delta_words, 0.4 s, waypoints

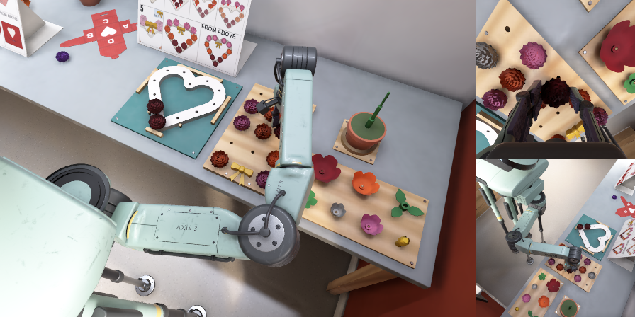R 120 688 476, 0 100 0, 31 0 -95, 49. Base. Camera 1590, -1 87 49, 100 1 0

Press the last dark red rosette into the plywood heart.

R left 151 up 19 away 40 tipaway 0 close 6 B500500500
